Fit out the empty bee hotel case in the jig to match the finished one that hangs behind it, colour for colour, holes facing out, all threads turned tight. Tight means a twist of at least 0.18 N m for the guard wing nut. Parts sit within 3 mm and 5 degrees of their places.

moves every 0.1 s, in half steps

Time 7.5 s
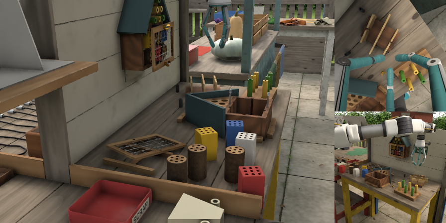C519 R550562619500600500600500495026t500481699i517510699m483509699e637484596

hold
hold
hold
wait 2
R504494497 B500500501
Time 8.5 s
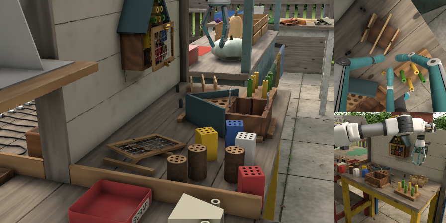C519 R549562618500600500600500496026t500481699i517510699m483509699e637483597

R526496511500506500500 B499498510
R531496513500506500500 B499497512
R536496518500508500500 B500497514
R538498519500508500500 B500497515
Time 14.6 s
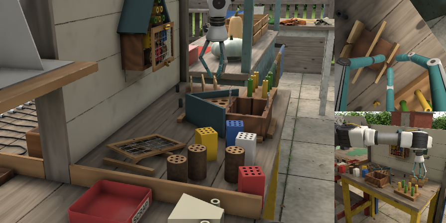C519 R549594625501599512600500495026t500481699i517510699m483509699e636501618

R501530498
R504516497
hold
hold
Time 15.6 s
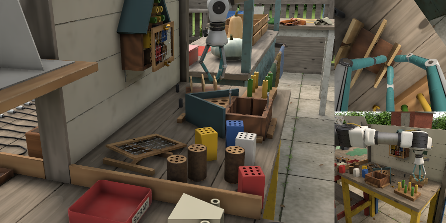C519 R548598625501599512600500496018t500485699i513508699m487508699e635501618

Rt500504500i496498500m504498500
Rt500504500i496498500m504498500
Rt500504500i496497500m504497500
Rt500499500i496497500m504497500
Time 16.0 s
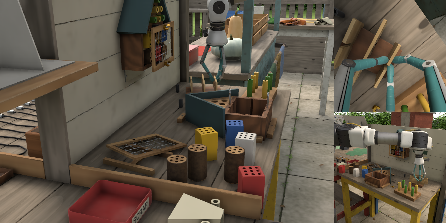C519 R548598625501599512600500496009t500489699i509506700m491506700e635501618

Rt500504499i496497498m505497498
Rt500512495i489493494m512492494
Rt500520492i482489490m518488490
Rt500520492i481487491m519487490
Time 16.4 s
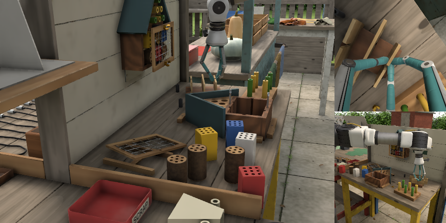C519 R548598625501599512600500496002t500491699i504504698m495504698e635501618

R503484499t500518493i480487490m520486489
R503460499
R501426498i481487490
R502392496
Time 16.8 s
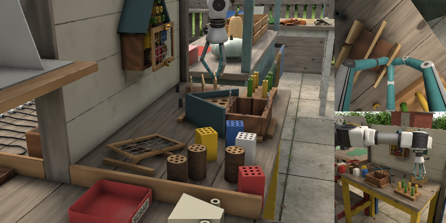C519 R548595626501599512600500495001t500491698i504504698m496504698e636501618

R503366488500498500500
R505350476500494500500
R509364446500482500500
R514398404500466500500
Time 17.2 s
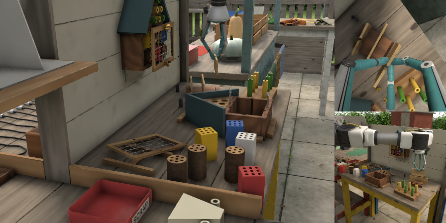C519 R548576624500599512600501497001t500491698i504504698m496504698e639500618

R516440368501452498500
R519470344501444498500
R519488335501440498500
R520494332498438499500
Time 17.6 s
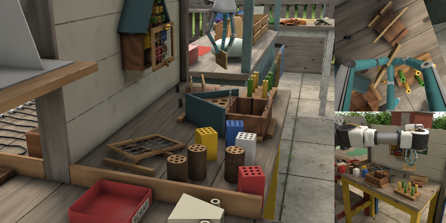C519 R550566601496599513597500526001t500491698i504504698m496504698e638499618

R522496333498438499500
R522498333498438499500
R520498332498438499500
R520498332498438499500
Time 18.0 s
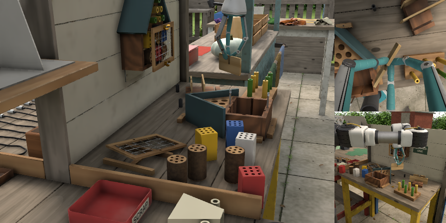C519 R553566575493599511583500556001t500491698i504504698m496504698e632497617

R520498332498438499500
R522498333498438499500
R519500333498438499500e409452462
R519506333498438499500e401434451
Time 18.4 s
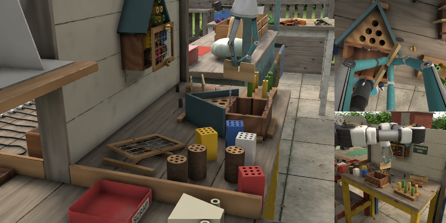C519 R555566549490599508559500580001t500491698i504504698m496504698e617494613

R517528357500446500500e408442451
R515560396500462500500e429472458
R512578439498478499500
R507578472
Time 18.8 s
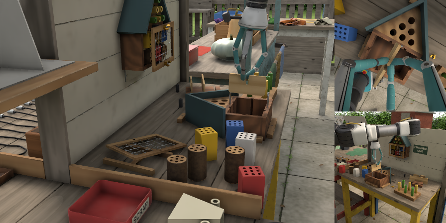C519 R557573530489599506538499592001t500491698i504504698m496504698e603487605

R504558491497496501500
hold
hold
hold
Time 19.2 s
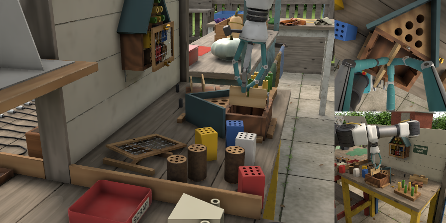C519 R557580529489599504536500593001t500491698i504504698m496504698e602489604

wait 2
R502500496499498502500
R504504497496496503500
R504508495496494505500
R504512497496496503500
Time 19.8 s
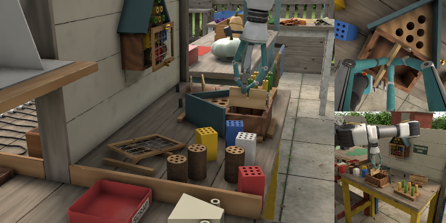C519 R557581529487599503535502594001t500491698i504504698m496504698e603490605

R504512497
R502514496
R502514496
R503514499
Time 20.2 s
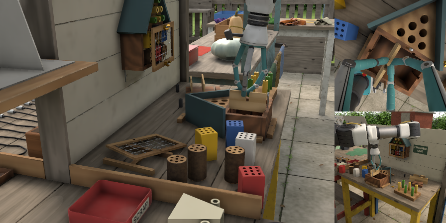C519 R557584528487599502534503594001t500491698i504504698m496504698e603491605

R503514499
R503514499
R504514497
R502512496
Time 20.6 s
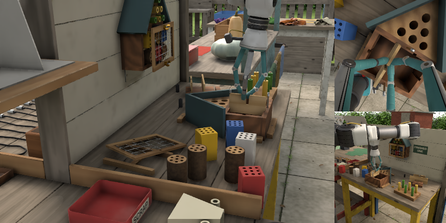C519 R557586529487599502534503594001t500491698i504504698m496504698e602491605

R502512496
R501512498
R503514499
R503514499
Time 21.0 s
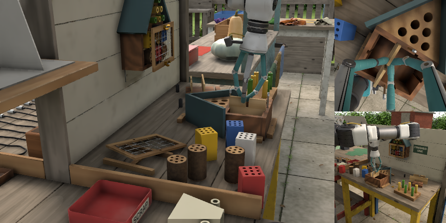C519 R557589528487599502534503594001t500491698i504504698m496504698e602492605

R503514499
R501514498
R502514496
R502514496
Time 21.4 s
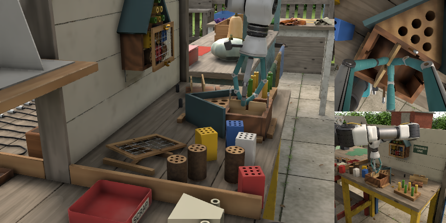C519 R557591529487599502534503594001t500491698i504504698m496504698e601493604

R504512497
R503512499
R503512499
R503514499
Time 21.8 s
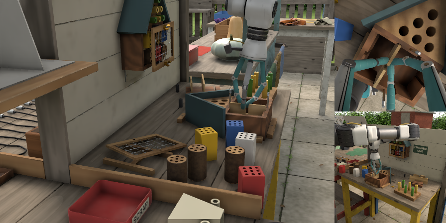C519 R557594529487599502534503594001t500491698i504504698m496504698e601494604

R502514496e500498500
R502514496
R502514496
R504514497
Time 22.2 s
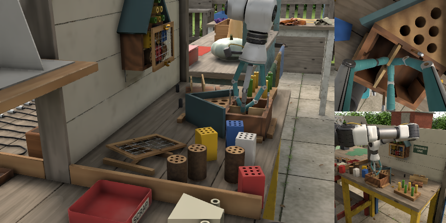C519 R557596528487599502534503594001t500491698i504504698m496504698e600494603

R503514499
R503514499
hold
R503496499m520487490
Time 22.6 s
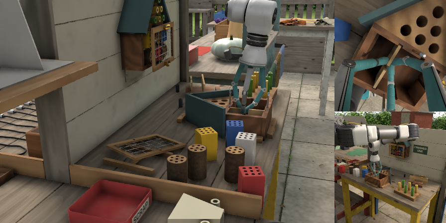C519 R557598528487599502534503594001t500491698i504504698m496504698e600494603

hold
hold
hold
hold
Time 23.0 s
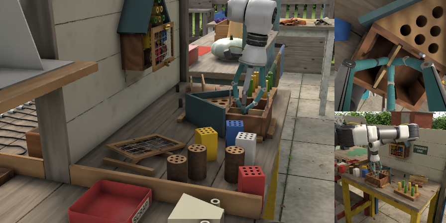C519 R557597529487599502534503594001t500491698i504504698m496504698e600494603

hold
Rt500509497i490493496m510493496
Rt500499500i500500501m501500500
Ri501500500m499500500
Rt500499500i501500500m499500500
Rt500499499i501501499m499501499
Ri501501499m499501499
Rt500499500
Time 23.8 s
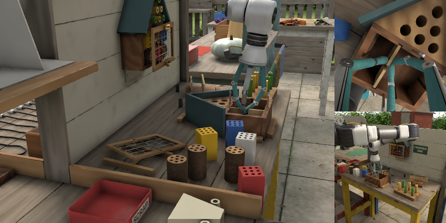C519 R557597529487599502534503594007t500488698i506506698m494506698e600494603

Ri501500500m499500500
R504486497i503501501m497501501
R504462497t500500501i504501501m496501501
R504430506500504500500t500499501i504501501m496501501
R499400524500510500500i503500501m497500501
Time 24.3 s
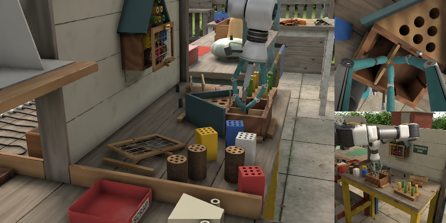C519 R557595529487599502534503594012t500487699i509507698m490507699e601493604

R489398555498522499500i502500501
R473418596497536496500
R459450629495548496500i501500500
R451474650495554496500
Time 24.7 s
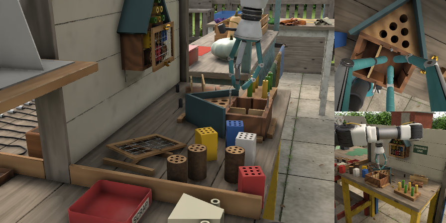C519 R555581538488599502546504589015t500486699i512507699m488507699e613493611

R447490657495558496500
R447494659495558496500
R446498660498560495500
R446498660498560495500e531506509
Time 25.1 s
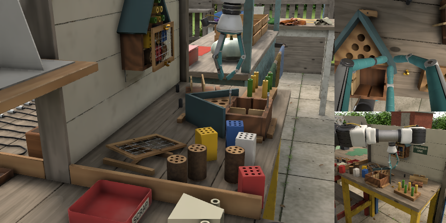C519 R547579563491600502570505571015t500486699i512507699m488507700e624496615

R446498660497560496500e518502504
R447496659497558496500e507498499
R447496659497558496500e493498496
R446496660497558496500e478494491
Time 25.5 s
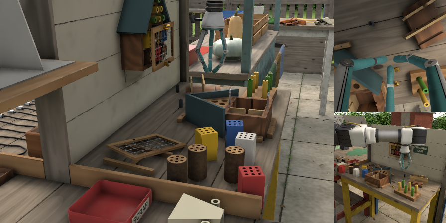C519 R537579591496600502591503541016t500486699i512507699m488507700e625496615

R446498660497558496500
R446502660497558496500
R452514648499554497500
R458536626499548497500
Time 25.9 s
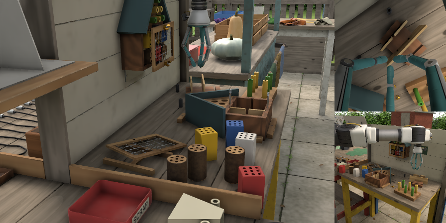C519 R529580616499600500599501511016t500486699i512507699m488507700e619495613

R470552592501534498500
R482558554
R495546524502510501500
R502528505
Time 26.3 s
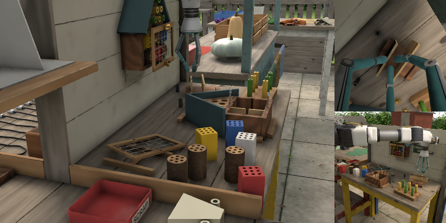C519 R525588628501600499600499496016t500486699i512507699m488507700e611497610

R504510497
hold
hold
hold
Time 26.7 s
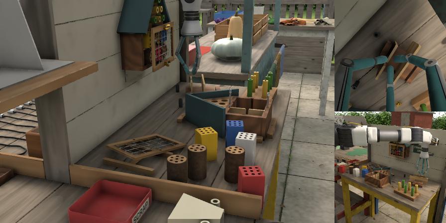C519 R525590628500600500600500495016t500486699i512507699m488507700e611498610

hold
R503512495t500494500i504502500m495503500
R503530495502498501500
R503542495t500496500
R502542496
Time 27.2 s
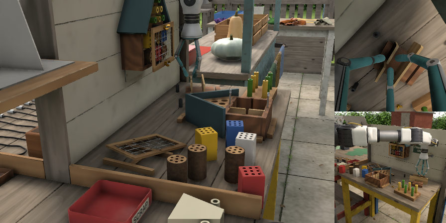C519 R525593628500600500600500495025t500481699i516509699m484510700e611499610

R504528497
hold
R504502497
hold
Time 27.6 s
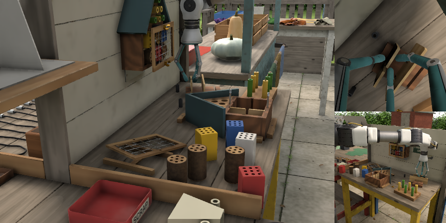C519 R524598628500600500600500496026t500480699i516509699m483510700e610500609

hold
Rt500505500i496498500m504497500
hold
Rt500505500i496498500m504497500
Rt500505500i496498500m505498500
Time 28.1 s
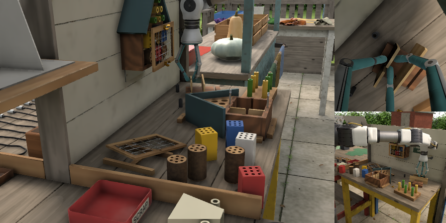C519 R524598628500600500600500496016t500486699i512507699m487507700e610500609

Rt500505500i496498500m505498500
Rt500505500i496498500m505498500
Rt500500499i496497500m505497500
Rt500499500i496497500m500499500
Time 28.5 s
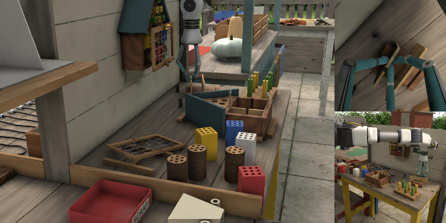C519 R524598628500600500600500496008t500489700i508506700m492506700e610500609

Ri495496500
Ri495496500
Rt500505498i495496497m507495497
Rt500513495i487491492m517490493
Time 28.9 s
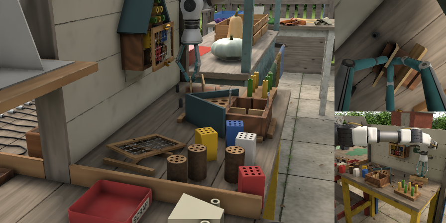C519 R524598628500600500600500496005t500488700i504503700m493504699e610500609

Rt500519492i479487488m524486489
Rt500519492i478486488m523486488
R504484497t500518493
R504462497
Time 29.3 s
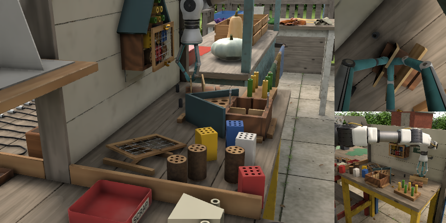C519 R524598628500600500600500496001t500490698i504503699m496503698e610500609

R504430495
R505400494
R513384473500492500500
R526384443500478500500e534468512
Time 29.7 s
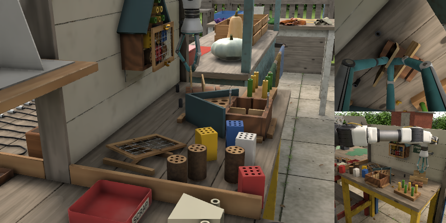C519 R525585627499600500600501496001t500490698i504503699m496503698e613497611

R542404409501462498500
R555436380501450498500
R562466361499444497500
R565486354499440497500
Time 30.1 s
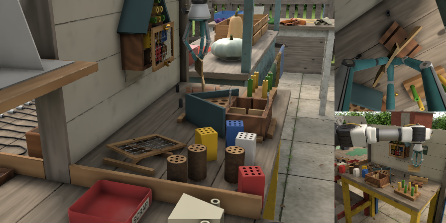C519 R531574612499600501598500519001t500490698i504503699m496503698e622494614

R564492351498440499500
R566494352498438499500
R567496350498440499500
R567498350498438499500
